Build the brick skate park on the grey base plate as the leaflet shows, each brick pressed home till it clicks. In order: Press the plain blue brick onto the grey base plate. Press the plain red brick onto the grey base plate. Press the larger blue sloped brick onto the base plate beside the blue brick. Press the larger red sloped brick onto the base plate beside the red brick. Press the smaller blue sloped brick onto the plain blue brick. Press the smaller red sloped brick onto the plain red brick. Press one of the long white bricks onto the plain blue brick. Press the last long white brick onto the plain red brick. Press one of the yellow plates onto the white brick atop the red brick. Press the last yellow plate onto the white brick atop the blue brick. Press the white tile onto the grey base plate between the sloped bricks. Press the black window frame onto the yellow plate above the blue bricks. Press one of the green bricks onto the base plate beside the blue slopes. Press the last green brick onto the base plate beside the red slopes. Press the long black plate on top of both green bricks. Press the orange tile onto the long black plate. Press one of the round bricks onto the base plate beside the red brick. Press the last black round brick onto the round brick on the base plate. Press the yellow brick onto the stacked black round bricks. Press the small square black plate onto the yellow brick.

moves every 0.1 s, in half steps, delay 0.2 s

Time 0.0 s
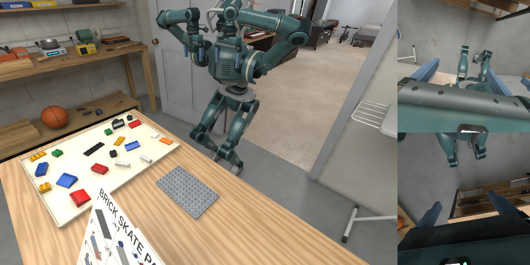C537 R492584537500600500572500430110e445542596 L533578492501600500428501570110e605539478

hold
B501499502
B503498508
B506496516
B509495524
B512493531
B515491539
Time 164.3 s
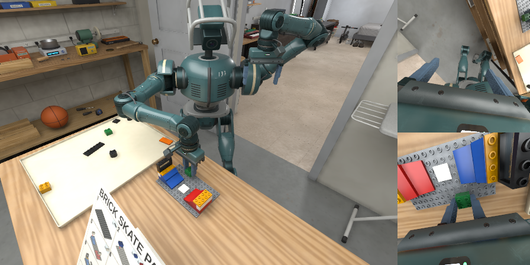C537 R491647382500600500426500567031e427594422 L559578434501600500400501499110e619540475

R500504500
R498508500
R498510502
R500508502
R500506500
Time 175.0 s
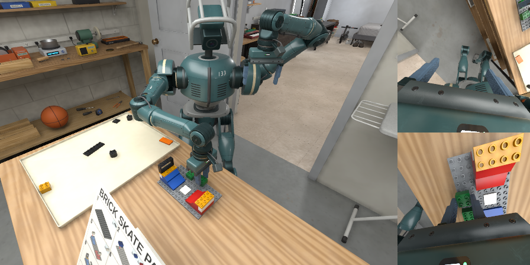C537 R503647371500600500433500426031e443596418 L559578434501600500400501499110e620540475

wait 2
R505500495498500498500
R509500489
R507502491
R502504496
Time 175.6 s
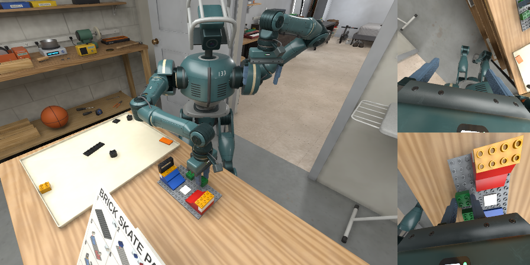C537 R504647371501600499433500426031e444596418 L559578434501600500400501499110e620540475

R500508500
R500508500
hold
hold
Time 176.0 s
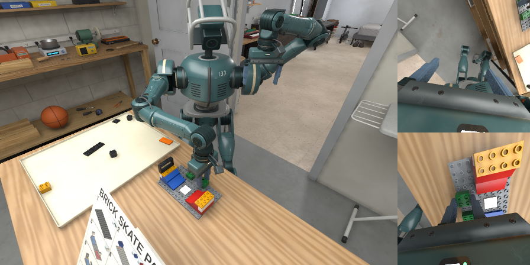C537 R505648370501600499433500426031e445596417 L559578434501600500400501499110e620540475

R500502500
R500508500
R500514500
R500518500
R500524500500500500500
R500524500
R500530500
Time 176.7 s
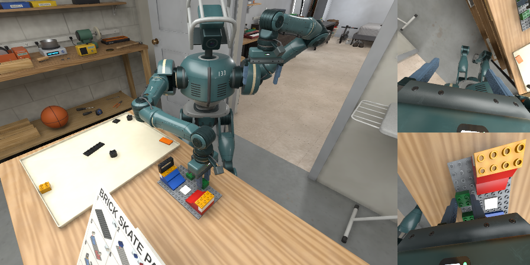C537 R505649370501600499433500426031e445597417 L559578434501600500400501499110e620540475

R500534500
R500534500
hold
hold
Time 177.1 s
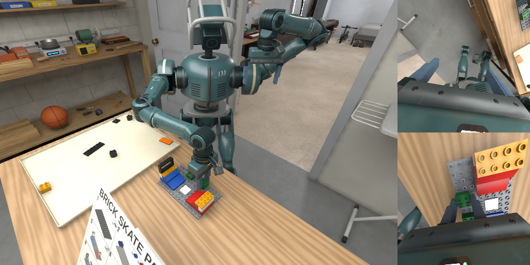C537 R505650370502600498433500426032e445598417 L559578434501600500400501499110e620540475

hold
R500516500502500500510
R500506500
R500504500
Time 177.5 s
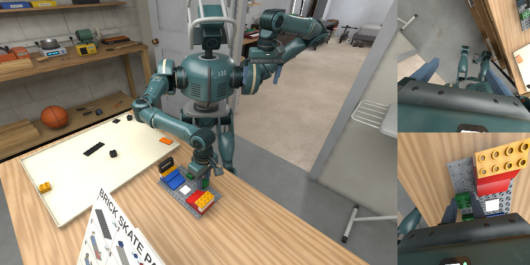C537 R505651370502600498433500426031e445598417 L559578434501600500400501499110e620540475

R500498500
R500480500500500500500
R498456502500498500519
R483432508500486500500
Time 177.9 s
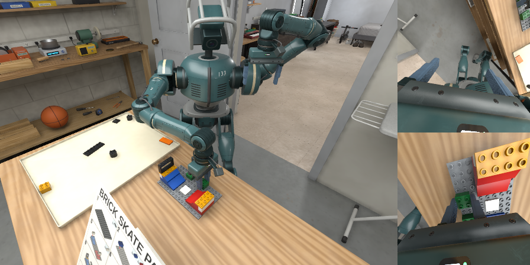C537 R505651370501600499433500426031e445598417 L559578434501600500400501499110e620540475

R462424515500472500500
R437432524500464500500
R417446534500462500500
R405458539502462500500
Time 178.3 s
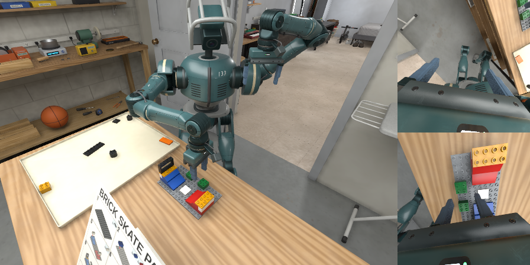C537 R499636372502600498443499418050e440592418 L559578434501600500400501499110e620540475

R400468540502462500500
R398476542502460500500
R396482544502460500500
R398488542502460500500
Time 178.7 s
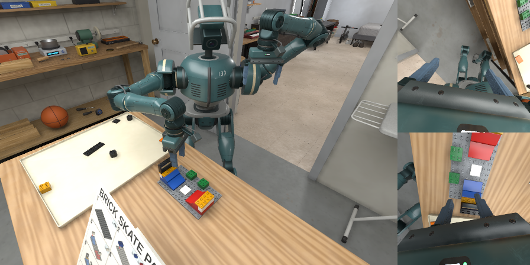C537 R479628380502600499469499405050e421588424 L559578434501600500400501499110e620540475

R398490542502462500500
R398494542502462502500
R396496544502462502500
R396498544502460500500
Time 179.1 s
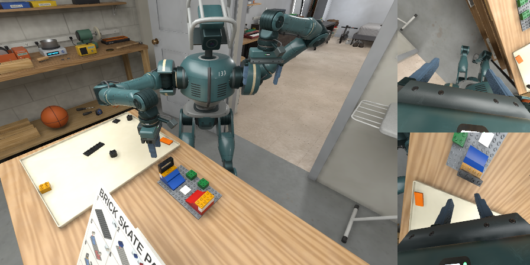C537 R457625389502600500498500400050e403589436 L559578434501600500400501499110e620540475

R398500542500460500500
R396504542500462500500
R396506542502462500500
R396508542502460500500
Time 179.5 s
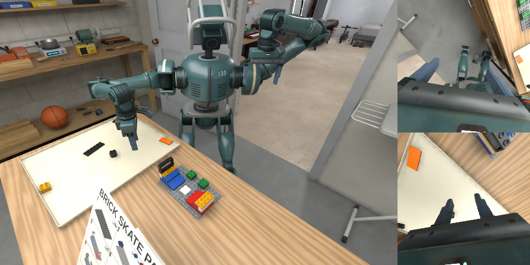C537 R434625398501600499527499404050e389591452 L559578434501600500400501499110e620540475

R398510542500460502500
R398516544500460502500
R398518542500460500500
R398522542500460500500
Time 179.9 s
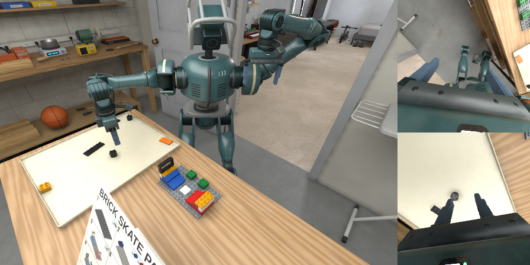C537 R412627406501600500553500415050e380593469 L559578434501600500400501499110e620540475

R400528540500460500500
R405536539500462500500
R411544537500462502500
R428550531500466502500
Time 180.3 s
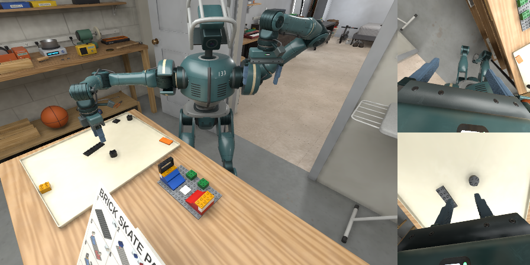C537 R391632415501600500575499434050e376594486 L559578434501600500400501499110e620540475

R451552520500472502500
R475546509500482500500
R492534503500492500500
R500518500
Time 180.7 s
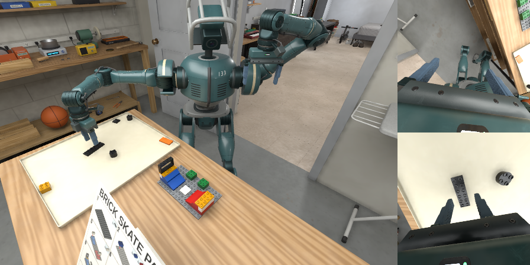C537 R377643420500600500588500452050e376594496 L559578434501600500400501499110e620540475

hold
hold
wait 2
R498512502
R498524502498500500500
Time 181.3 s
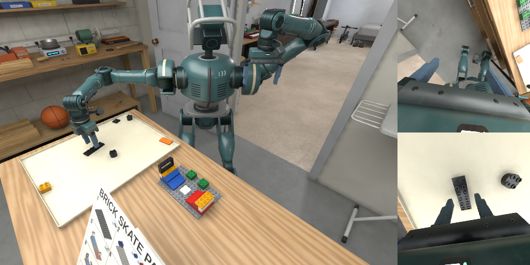C537 R377646421500600500589500454050e376593496 L559578434501600500400501499110e620540475

R498530504
R500528502
R500518500
R500510500
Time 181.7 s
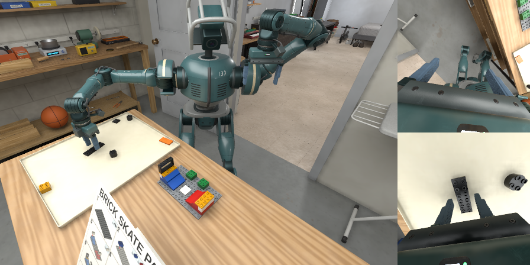C537 R376650421500600499589499454050e376593497 L559578434501600500400501499110e620540475

hold
hold
hold
R500500500500500500460
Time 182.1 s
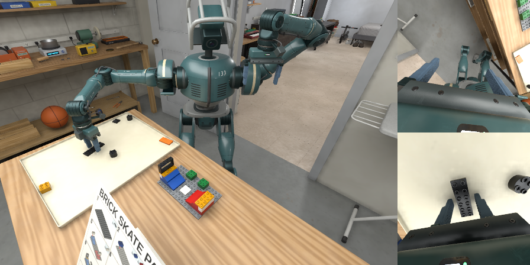C537 R376653421500600499589499454050e376593497 L559578434501600500400501499110e620540475

R500500500500500500460
R500500500500500500460
R500500500500500500463
hold
hold
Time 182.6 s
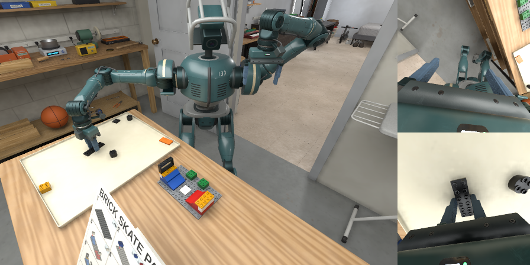C537 R376653421500600499589499454032e376593497 L559578434501600500400501499110e620540475

R500492500
R500478500500502500500
R508460497500508500500
R521444491500518500500
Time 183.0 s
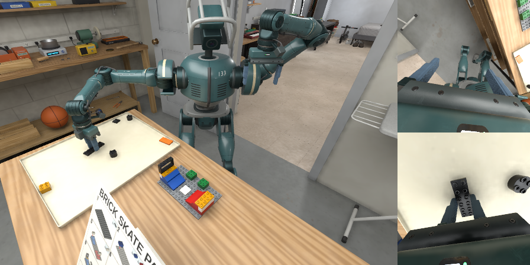C537 R376652421500600499589499454031e376593497 L559578434501600500400501499110e620540475

R542436483500528500500
R563436476500534500500
R581440468500538500500
R591450465502540500500
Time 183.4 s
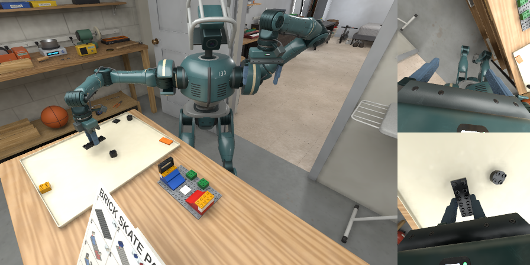C537 R383640419500600499580499441031e376593495 L559578434501600500400501499110e620540475

R595458461502540500500e509496431 Le500500502
R597466462500538500500e511492425
R600468460498540500500e517490424
R601476462500540498500
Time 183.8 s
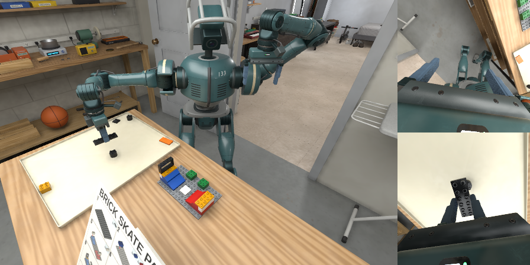C537 R402629411499600499560500420031e377594482 L559578434501600500400501499110e620540475

R602478460500540500500
R602482460500540500500
R602486458500540500500
R602488460500540500500e550484418
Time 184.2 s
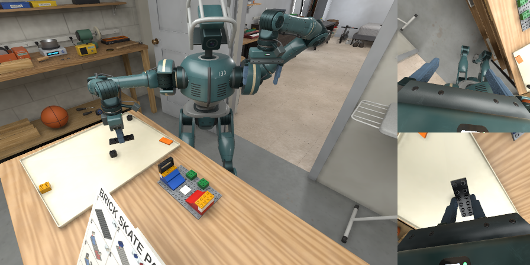C537 R424624403499600500535500406031e382592465 L559578434501600500400501499110e620540475

R604492460498540500500e553474426
R604494458498540498500e559466431
R604498458498540498500
R602502460498540500500
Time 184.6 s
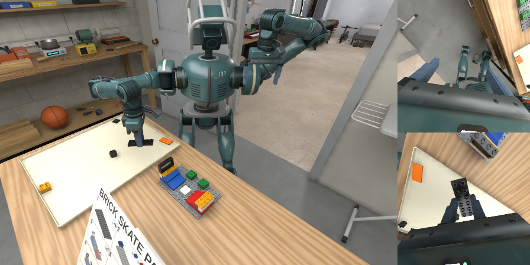C537 R446622395499600500506500400031e393588447 L559578434501600500400501499110e619540475

R604508460500540500500
R604512460500538500500
R602520460498538500500
R599528462498540500500
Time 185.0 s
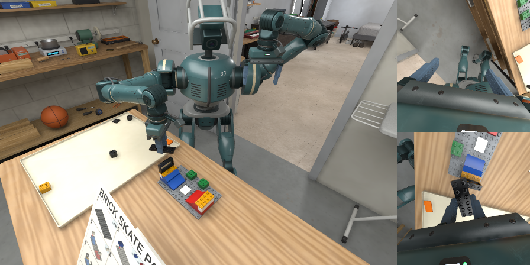C537 R469622386499600501477500403031e408584433 L559578434501600500400501499110e619540475

R593538463498540500500
R589550465498540500500
R572560473500536500500
R545564481498530500500
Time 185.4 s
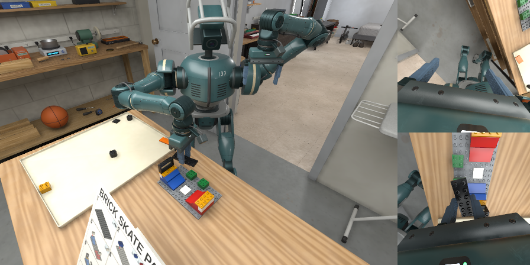C537 R490629378499600500449500414031e427585422 L559578434501600500400501499110e619540475

R524560489498522498500
R509544495498512498500
R502528500
hold
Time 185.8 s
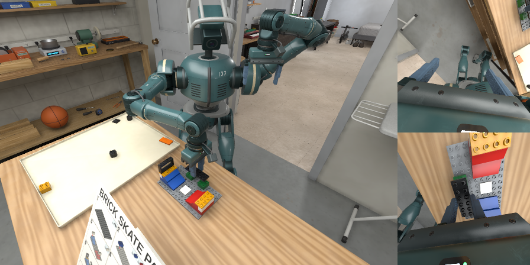C537 R499642375500600500433500425031e437591419 L559578434501600500400501499110e619540475

hold
hold
R500504500500502500500
R498508500502502498500
R498510500
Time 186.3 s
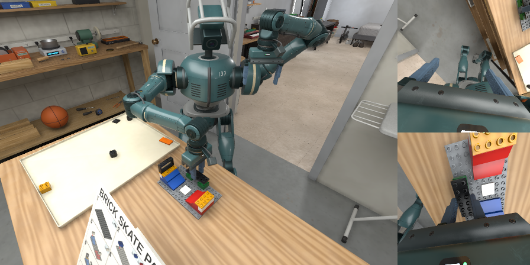C537 R499644375500600500433500426031e437593419 L559578434501600500400501499110e619540475

R500508498
R500508500
R500506500
R500504500
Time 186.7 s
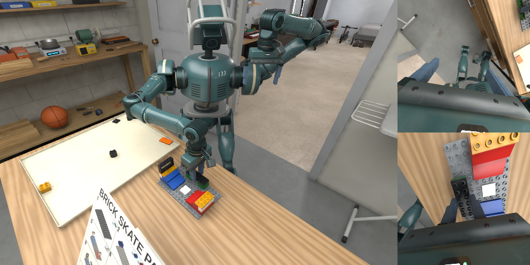C537 R499646375501600501432501426031e437594419 L559578434501600500400501499110e619540475

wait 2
R500506500
R500512500
R500516500
R500522500500500500500
R500528500
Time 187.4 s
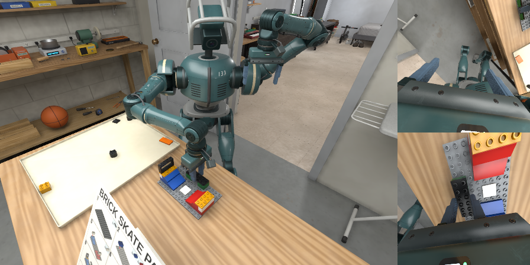C537 R499647375501600500432501427031e437594419 L559578434501600500400501499110e619540475

R500532500
R500530500
R500530500
R498526500
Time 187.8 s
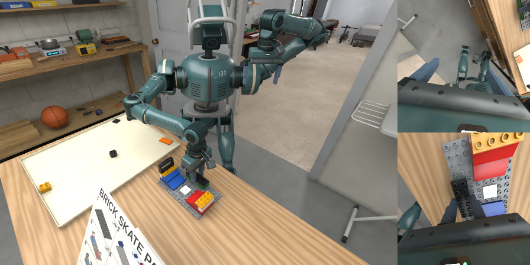C537 R499648375501600500432501426032e437595419 L559578434501600500400501499110e620540475

hold
hold
R498514500502500500510
R498506502
R500498500
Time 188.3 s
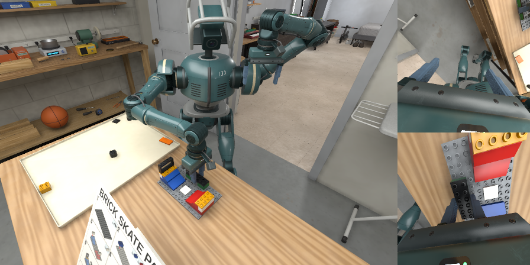C537 R499649375501600500432501426031e437595419 L559578434501600500400501499110e620540475

R502486500500500500512
R502476500498500500500
R502462498
R500440500
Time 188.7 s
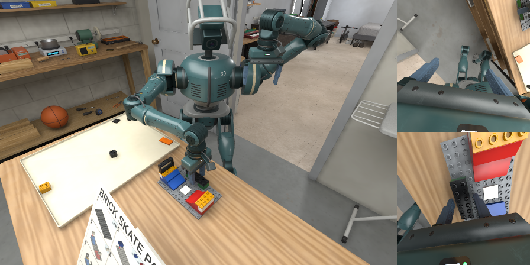C537 R499649375501600500432501426050e437595419 L559578434501600500400501499110e619540475

R500424500
R500416500
R502420500
R502434500
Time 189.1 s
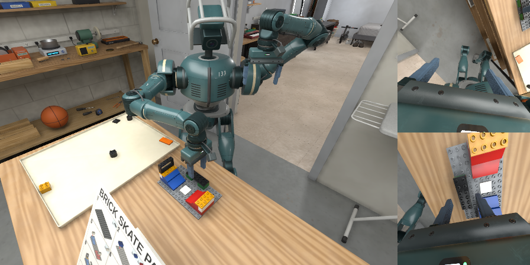C537 R499637375501600500432500426053e437590419 L559578434501600500400501499110e619540475

R500452500
R500476500
R500492500
hold
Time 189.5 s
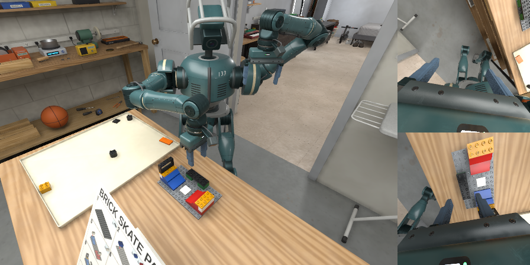C537 R499623375501600500432500426053e439583419 L559578434501600500400501499110e619540475

hold
B500500495
B500500482
B499499464
B499499449
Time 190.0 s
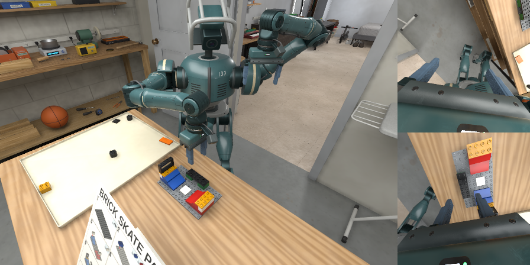C537 R499622375501600500432500427053e439582420 L559578434501600500400501499110e619540475

B499499440
B499499440
B499500448
B500500461
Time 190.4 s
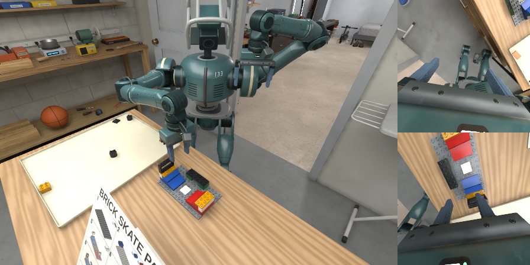C537 R480622378501600499422500437053e427582431 L548578428501600500401501513110e613540461

B500500480
hold
hold
hold
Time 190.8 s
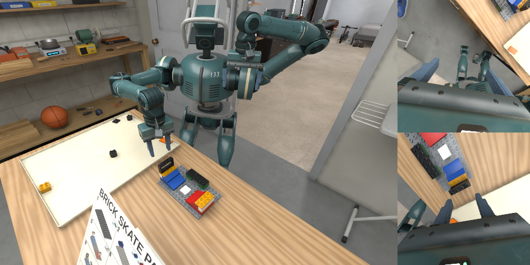C537 R465622383501600499416501446053e418582442 L538578424501600500403501525110e607540449

hold
R499494506500504500520
R498490516500510500500
R496494534500520500500
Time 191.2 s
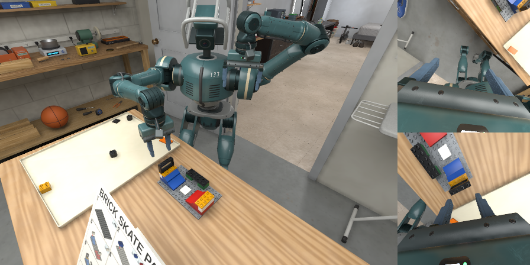C537 R465622383501600499416500446053e418582441 L538578425501600500403501524110e607540449

R494502552500528500500
R491512569500538500500
R492522584500544500500
R490532598502552500500
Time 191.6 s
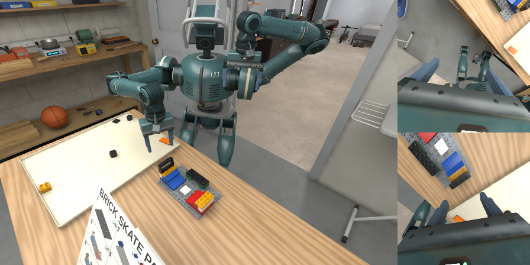C537 R464621390501600499409500458073e413582444 L538578425501600500403501524110e607540449

R487540605502558500500
R487546609502560500500
R489548607502560500500
R490548598502556500500
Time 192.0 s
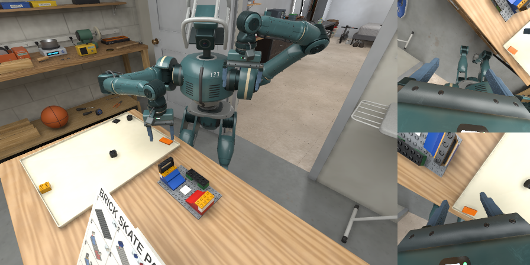C537 R462627410501600499400501494073e400585453 L538578425501600500403501524110e607540449

R492548584502550500500
R494548566502542500500
R496544548502532500500
R497534524502520500500
